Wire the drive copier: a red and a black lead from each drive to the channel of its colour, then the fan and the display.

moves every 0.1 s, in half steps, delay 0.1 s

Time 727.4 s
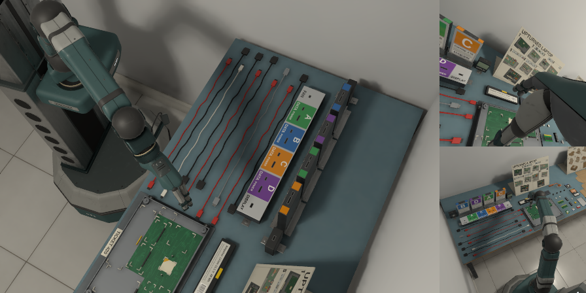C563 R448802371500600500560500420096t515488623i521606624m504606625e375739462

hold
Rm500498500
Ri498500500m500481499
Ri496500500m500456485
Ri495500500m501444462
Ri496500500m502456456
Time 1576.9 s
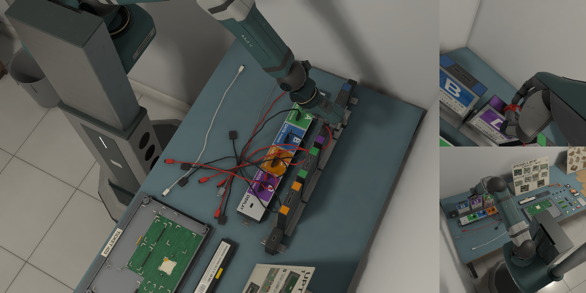C563 R553818423503600504588499453005t517532606i518562608m506543572e469702456

Ri501495500
Rt500501500i501495500
Rt500502500i500495500
Rt500503500i500495500
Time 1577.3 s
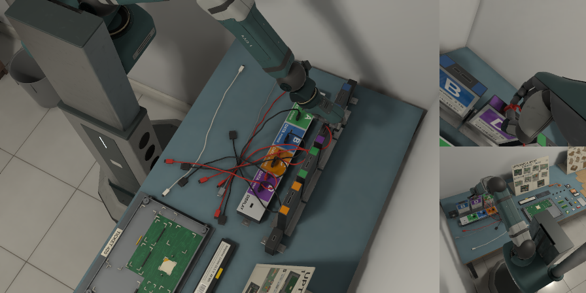C563 R553818423503600504588499453001t517534607i519557608m506543573e469702456

Rt500503500i500495500
Rt501502499i501497498
Rt501510495i502490494m500500499
Rt502516490i503484489m500500497
Rt502518489i504482488
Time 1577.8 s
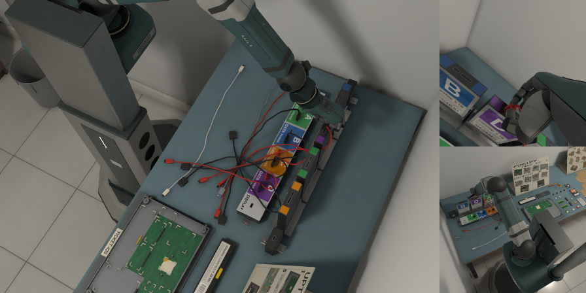C563 R553818423503600504588499453000t518536606i519554608m506543572e469702456

Rm500500497
R500502500t502518489i504482487m500500497
Rt502519488
R502504499m500500497
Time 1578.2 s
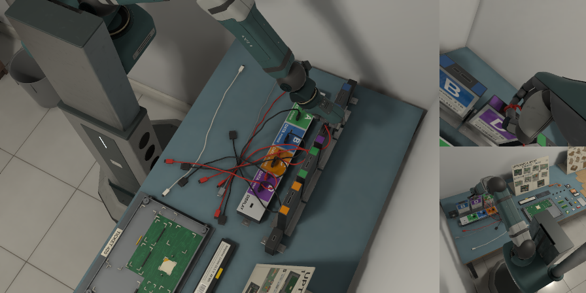C563 R554818423503600504588499453000t518536607i519554609m506544568e469702456

hold
hold
Rm500500497
R504502499
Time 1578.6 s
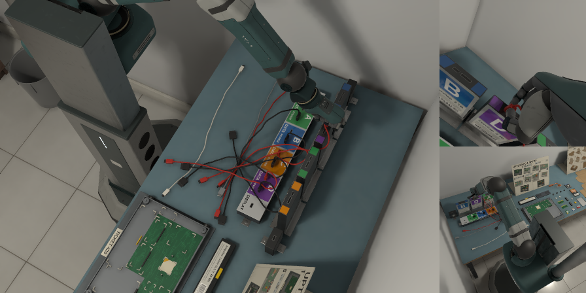C563 R554818423503600504588499453000t517536607i519554609m506544566e469703456

hold
R502504499500500500500m500501498
hold
hold
hold
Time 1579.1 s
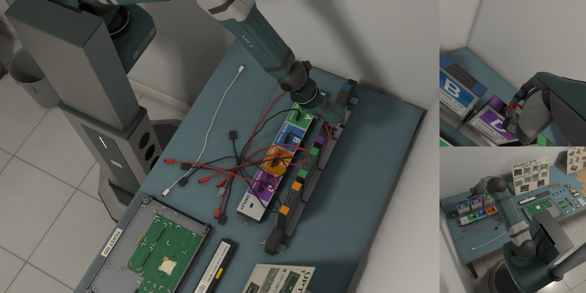C563 R554818423503600504588500453000t517536606i519554609m506545563e469703456

R502498499
R502492499t503521487i505480485
R502490499t503521486
R502486499t503522486i505479484
R502484499t503522485i505479483
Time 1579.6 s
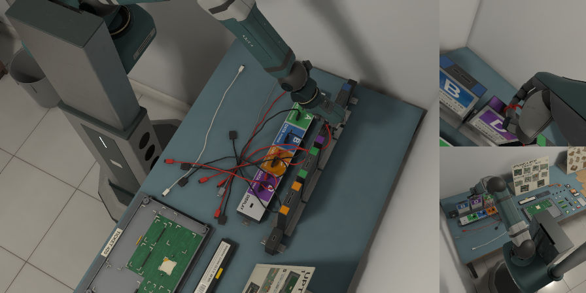C563 R554818423503600504588500453000t517536607i519554610m506545562e469702456

R500484497
hold
hold
hold
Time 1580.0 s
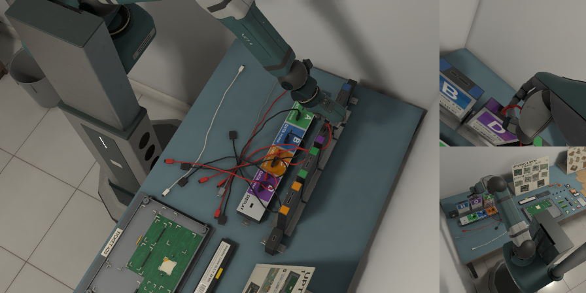C563 R554816422503600504588499452000t517536607i519554610m506545562e468701456

hold
R498504501
R498506501
R498510501
R498514501
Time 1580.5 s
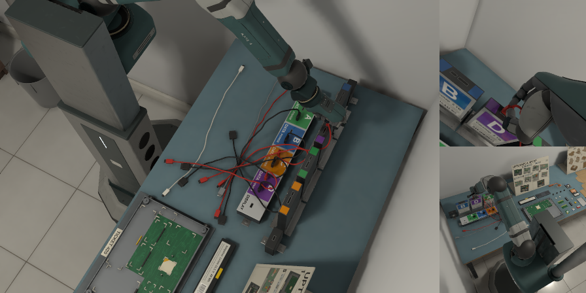C563 R554816422503600504588499452000t517536607i519554610m506545562e469701456

R497516502
R497520502
hold
R498518504
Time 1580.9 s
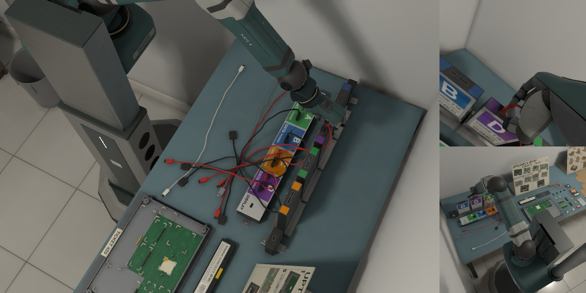C563 R554816422504600504588499452000t517536607i519554609m506545562e469702456

hold
hold
hold
R498518507
R496518508
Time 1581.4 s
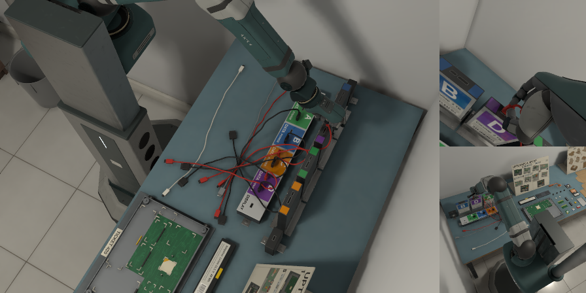C563 R554816422504600504588499452000t517536607i519554609m506545562e469702456

hold
R496520508
hold
hold
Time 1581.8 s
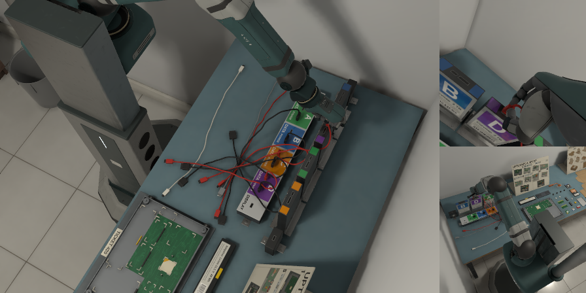C563 R554816422504600504588498452000t517536606i519554609m506545562e469702456

hold
R497522505
hold
hold
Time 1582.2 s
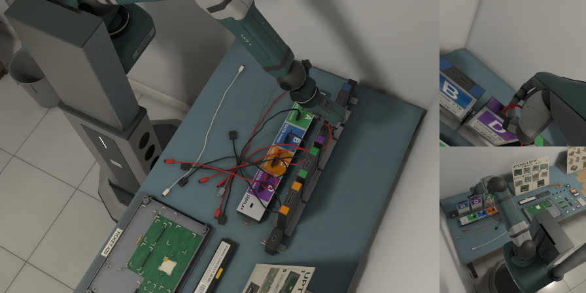C563 R554817422504600504588498452000t517536606i519554609m506545562e469702456

R496522508500500500500
R495522507499500498500
R495522507498500497500
R495518504496500495500
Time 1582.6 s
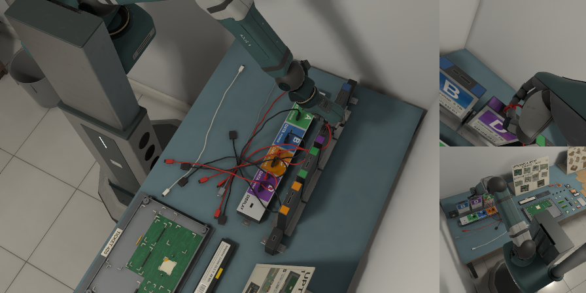C563 R554818423506600503588496452000t517536606i519554609m506545562e469702456

hold
R497510502500500500500
R497510502
hold
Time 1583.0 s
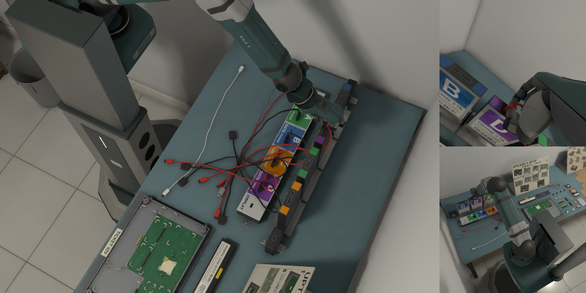C563 R554819423508600502588494452000t517536606i519554609m506545562e469702456

hold
R498506501502500506500t504520488i505480485m500500501
R500504500504500512500t502511494i502491492m500499505
R499502498t501499499i499504497m500499507
R497500500t501495501i499509498m500499510
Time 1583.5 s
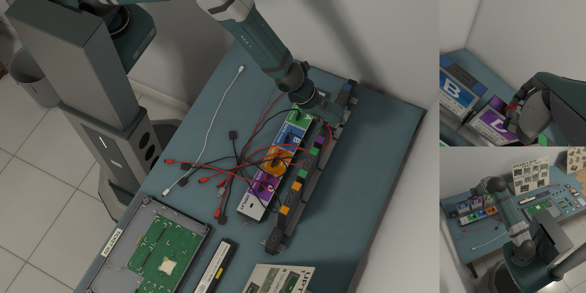C563 R554819423504600504588499452000t517536606i519554609m506544564e469703456

Rt501493502i499510499m500500509
R498500501t500494501m500500508
R500506503t500498500i500502501m500500506
R502510503501500502500t500500499m500501506
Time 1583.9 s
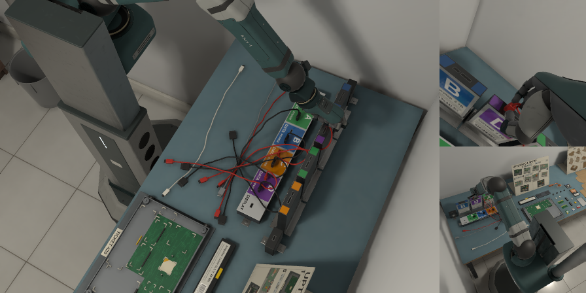C563 R553818423503600504588499452009t518530607i518564607m506543573e469702456

R502510503t500501499
Ri500499500
Rt500505500i500495500m500501502
Rm500501500
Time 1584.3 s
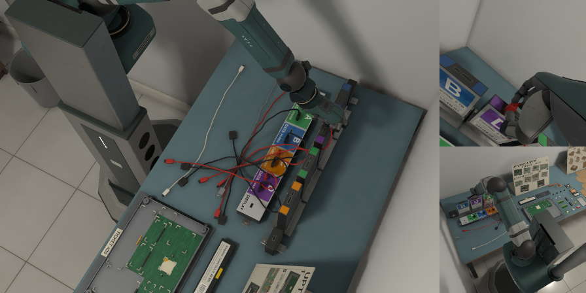C563 R553819423503600504588499452007t518531606i518563608m506543575e469703456

Ri500495500m500500499
R501506502i501494500
Rt500501500i501494500
Rt500501500i501494500
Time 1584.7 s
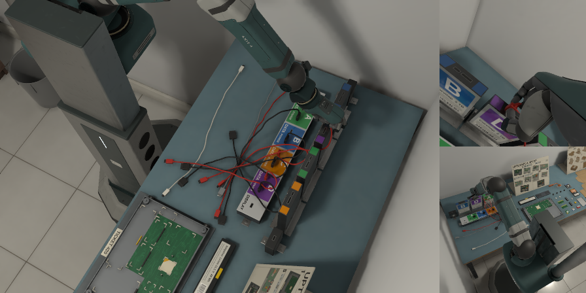C563 R554819423503600505588499452000t518535607i518557608m506543573e469703456

Rt501501498i501496497
R500506503t501511493i502488492m500501499
Rt502518488i504482486m500500497
Rt503520488i504480486m500500497
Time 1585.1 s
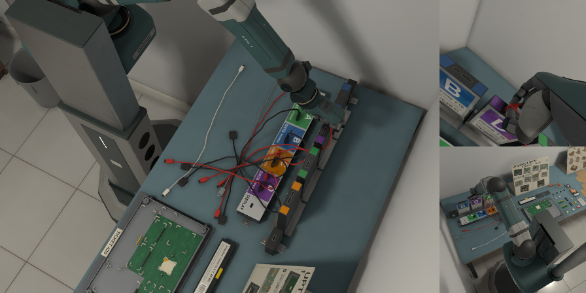C563 R554819423503600505588500452000t518536606i520554608m506543572e470703456

Rm500500497
Rm500500497
R500506500t503521487i504480485m500500497
R502506499m500500497
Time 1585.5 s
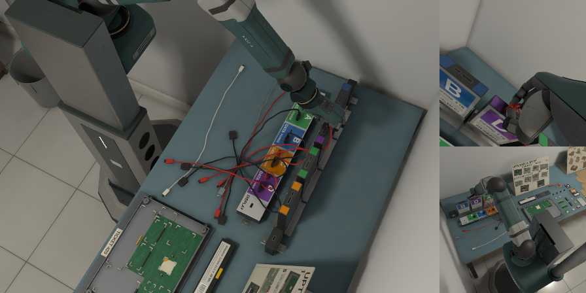C563 R554819423503600505588499452000t517536606i519554609m506544568e470703456

hold
Rm500500497
hold
R502506499
Ri504480485m500501498
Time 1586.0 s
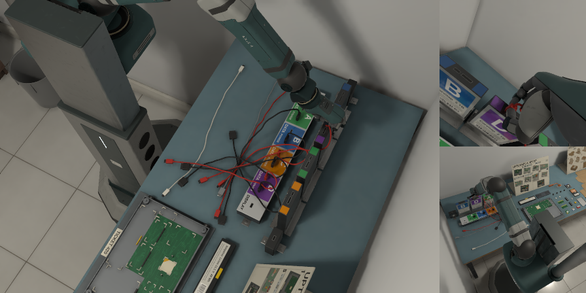C563 R554819423503600505588500452000t517536606i519554609m506544564e470703456

hold
hold
R502498499
R502492499
R502488499
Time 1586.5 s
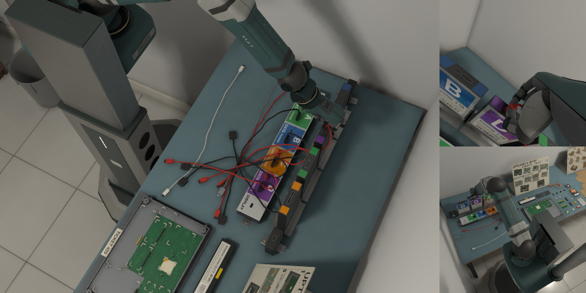C563 R554819423503600505588500452000t517536607i519554609m506545563e469703456

R502486499i505479484
R499482498t504522485i505479483
R499482498
hold
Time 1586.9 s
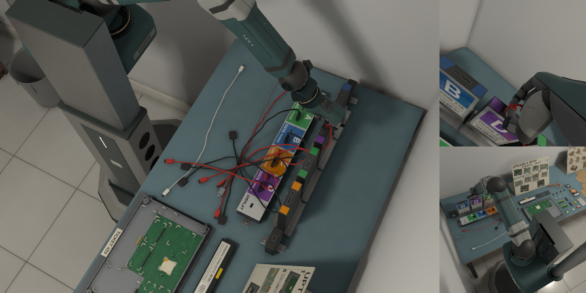C563 R554816423503600505588500452000t517536607i519554610m506545563e469701456

R498500501
hold
hold
hold
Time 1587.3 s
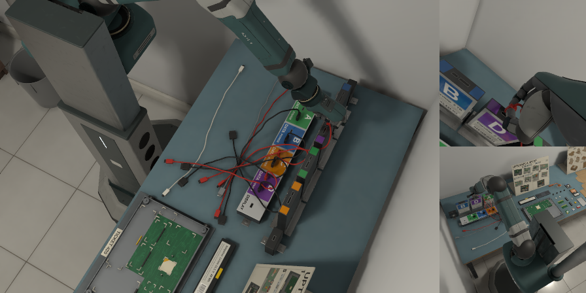C563 R554816423503600505588500452000t517536607i519554610m506545563e468701456

R500502500
R498494501
R495478504
R485464510
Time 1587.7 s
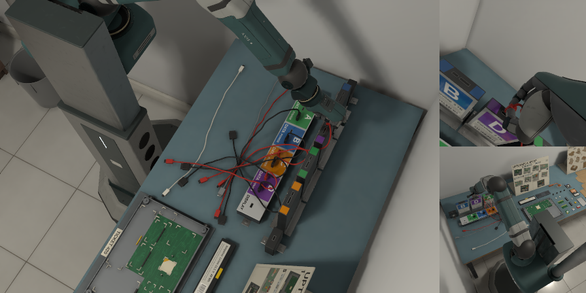C563 R554815423503600505588500452000t517536607i519554610m506545563e468700457

R471460518499500498500
R456484532499500496500
R445524546498498491500
R454538541498498491500
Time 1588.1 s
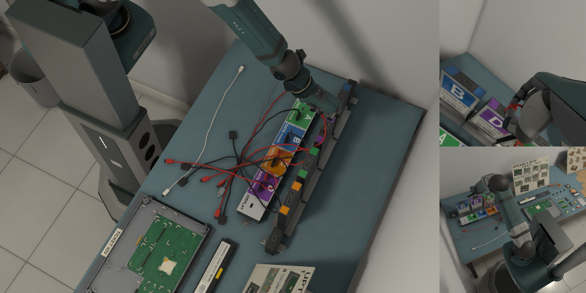C563 R547810428506600504588497453000t517536607i519554610m506545563e463692460

R476524521
hold
hold
hold
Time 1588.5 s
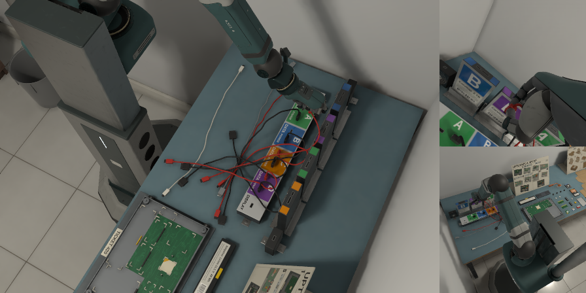C563 R542814432508600503588494453000t517536607i519554610m506545563e463692460

hold
hold
R501500502
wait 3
R501500502 B497500499
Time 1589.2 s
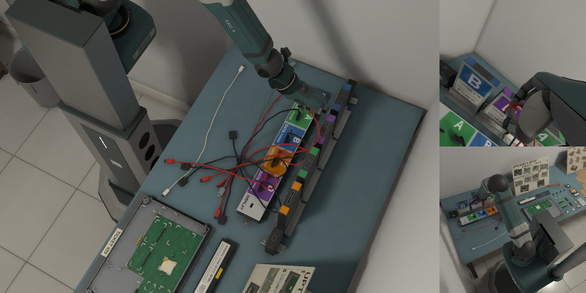C563 R542814432508600504588494453000t517536607i519554610m506545563e464692460

B490500499
B484500500
R498500497 B487500500
hold
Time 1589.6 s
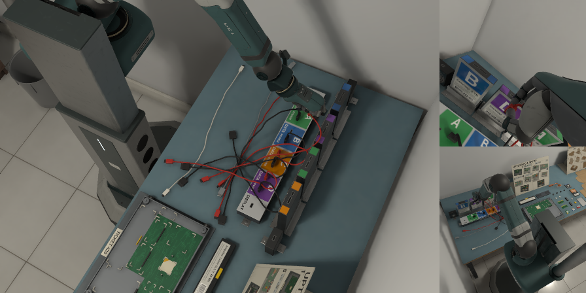C563 R540814428508600504588494453000t517536607i519554610m506545563e461692456

hold
hold
hold
hold
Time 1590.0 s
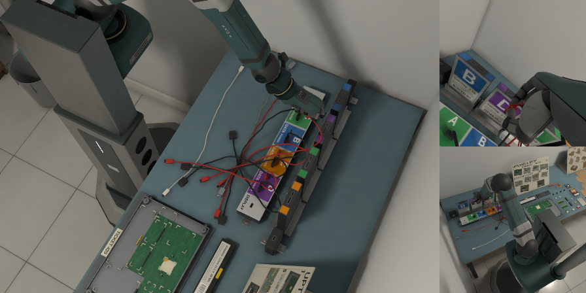C563 R540814428508600504588494453000t517536607i519554610m506545563e461692456

hold
R498506504
R480532516500500497500
R464562528498500494500
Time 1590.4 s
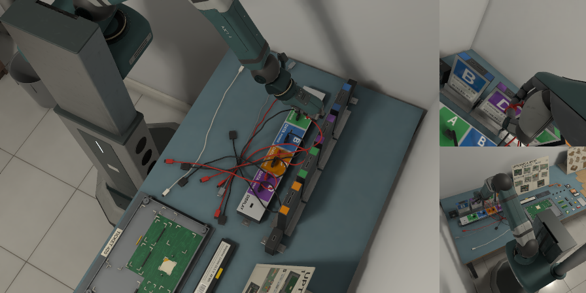C563 R539816428509600504588494453000t517536607i519554610m506545563e462693456

R470586523
R486596511499500498500
R491590507500500500500
R485574510
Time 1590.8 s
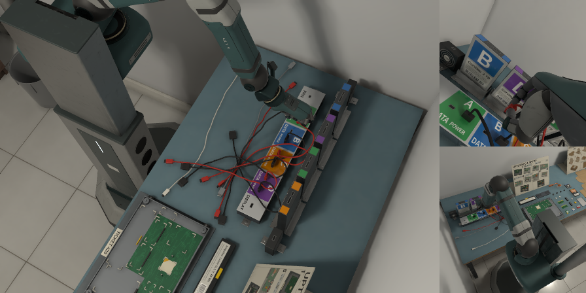C563 R534834432511599503588492454000t517536607i519554610m506545563e469705454

R481554512
R483538511
R491522505
R496508501500500500500
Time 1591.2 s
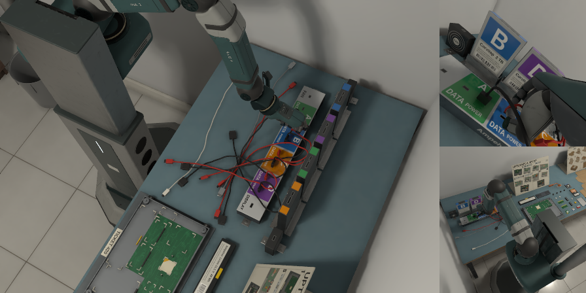C563 R531845434511599503588492454000t517536607i519554610m506545563e472712453

hold
hold
hold
hold
R500500500
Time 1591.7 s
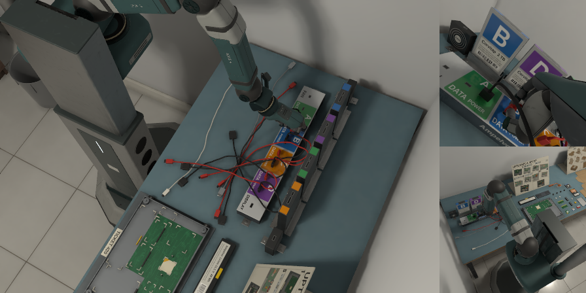C563 R531845434511599503588492454000t517536607i519554610m506545563e472712453

R500502500
R500504500
hold
R500502500
R500504500
R500506500
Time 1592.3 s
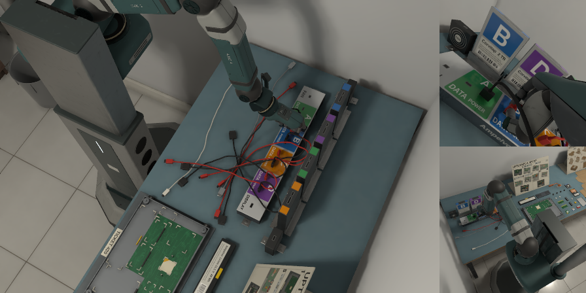C563 R531846434511599503588492454000t517536607i519554610m506545563e473712453

hold
hold
hold
R500504497
hold
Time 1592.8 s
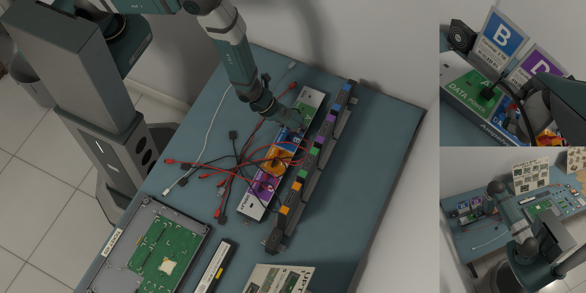C563 R531846434511599503588491454000t517536607i519554610m506545563e473713453

hold
R500504497
hold
hold
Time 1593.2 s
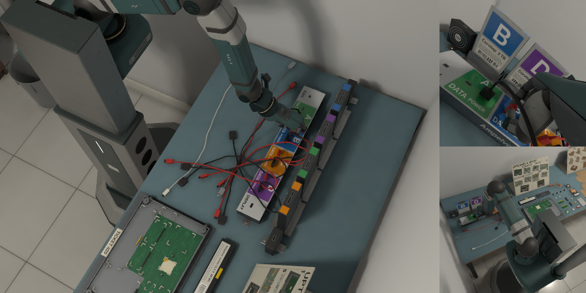C563 R530846434511599503588492454000t517536607i519554610m506545563e473713453

hold
R499502498
R499500498
R502498499
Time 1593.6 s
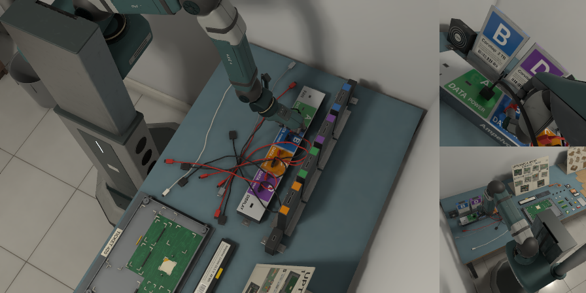C563 R530846434511599503588492454000t517536607i519554610m506545563e472712453

hold
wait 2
R500500497499500498500
R500500497498500497500
R502500499499500496500
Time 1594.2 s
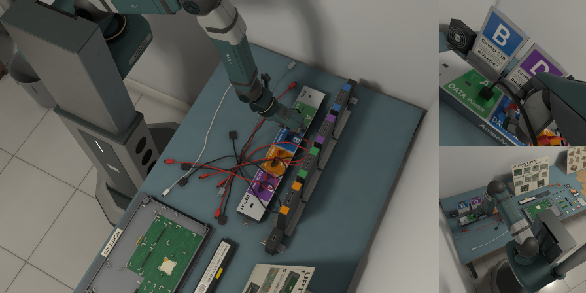C563 R530846434512599503588491454000t517536607i519554610m506545563e472712452

hold
R502502499499500498500
hold
hold
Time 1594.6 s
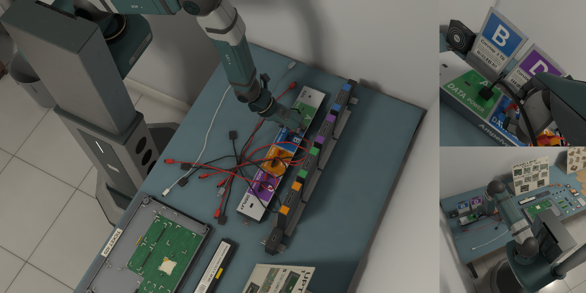C563 R530846434513599502588489454000t517536607i519554610m506545563e473713452

R503502498
R504502499
R504502499
hold
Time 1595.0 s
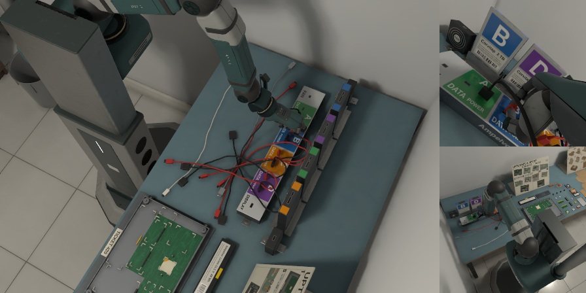C563 R531846434513599502588489454000t517536607i519554610m506545563e473713452

hold
R504500499
hold
R504498499
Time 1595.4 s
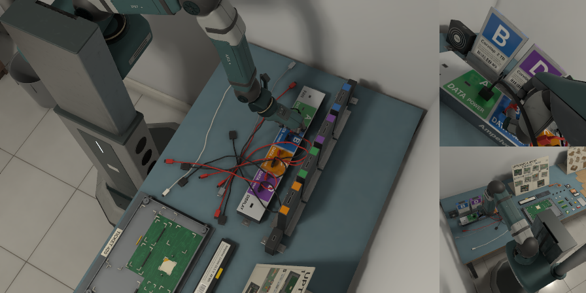C563 R531846434513599502588489454000t517536607i519554610m506545563e473713452

R504496499
hold
hold
hold
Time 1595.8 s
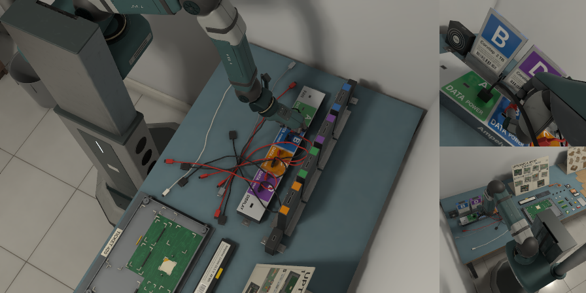C563 R531845434513599502588489454000t517536607i519554610m506545563e472712452

R497498502498500497500
R497498502497498492500
R497498502497498492500
R497498502498500494500
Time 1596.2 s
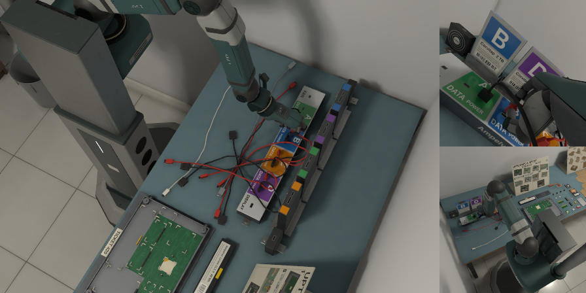C563 R531845434517598500588485455000t517536607i519554610m506545563e473713453

R497500502498500497500
R498502501
R500504500
R500504500500500500500
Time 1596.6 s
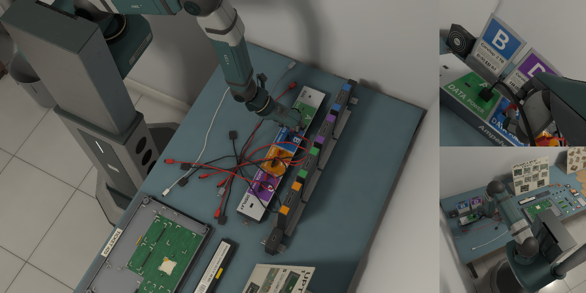C563 R531845434519598499588483455000t517536607i519554610m506545563e473713453

hold
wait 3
R498498501
hold
R500500503
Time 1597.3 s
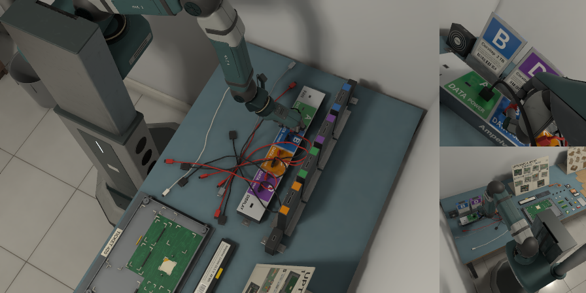C563 R530845434519598499588483455000t517536607i519554610m506545563e473713453

hold
R500502500
R500502500
R500504500
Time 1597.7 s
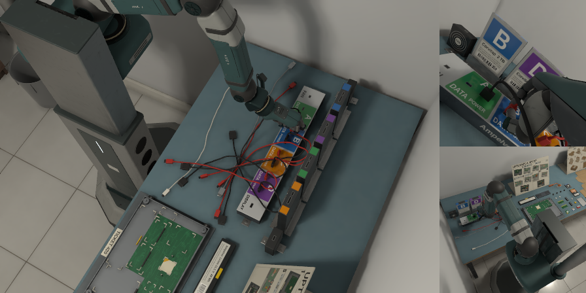C563 R530845434519598499588483455000t517536607i519554610m506545563e473714453

hold
R500504500
hold
hold
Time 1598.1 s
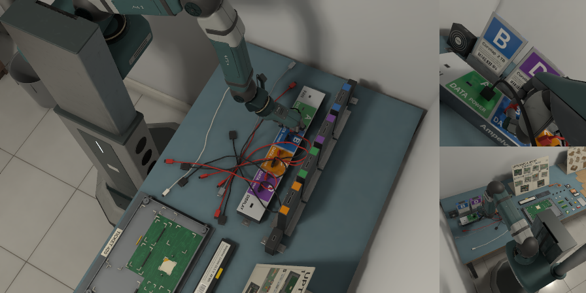C563 R530846434519598499588483455000t517536607i519554610m506545563e473714453

hold
R500504500
hold
R500506500
hold
R500508500
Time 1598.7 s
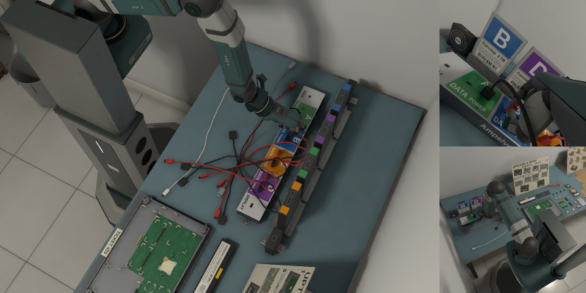C563 R530846434519598499588483455000t517536607i519554610m506545563e473714452

hold
R500510500
R500512500
R500514500
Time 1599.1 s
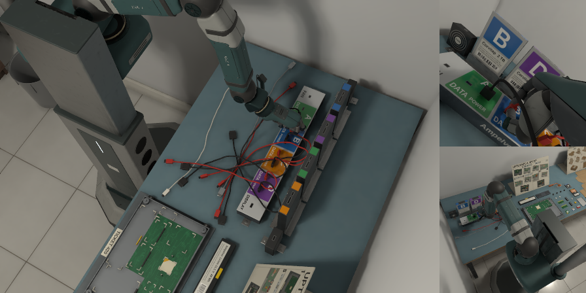C563 R530846434519598499588483455000t517536607i519554609m506545563e473714452

hold
R500516500
hold
hold
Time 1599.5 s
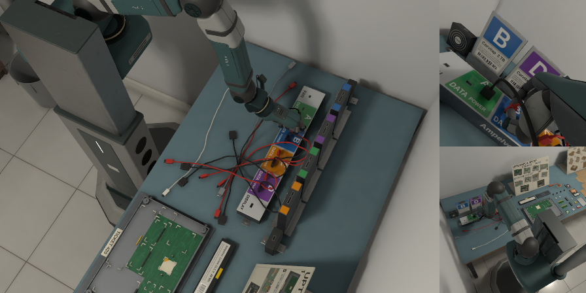C563 R530846434519598499588482455000t517535606i519554609m506545563e473715452

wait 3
R501516502498498501500
hold
R501518502500498503500
R500518503500498503500
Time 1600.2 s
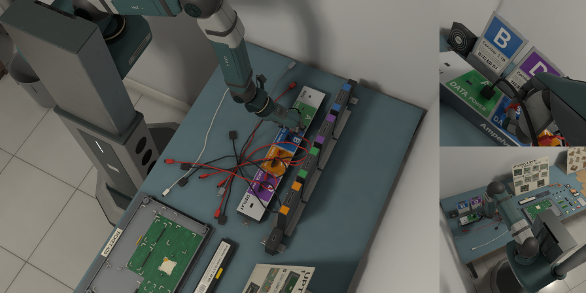C563 R530847434519598499588483456000t517535606i519554609m506545562e474715452

R500514503498498501500
R498510501
R498510501
hold
